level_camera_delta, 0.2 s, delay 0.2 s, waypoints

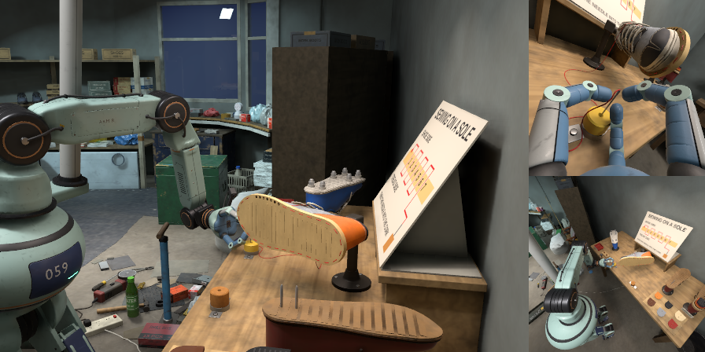R -41 434 1194, 68 -8 -73, -73 3 -68, 16, tips 0 -16 133, 14 8 132, -14 8 132. Base. Camera 505, 0 23 97, 100 0 0

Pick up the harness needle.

R501500500501500502494t500505500i496498500m504498500 B500500500
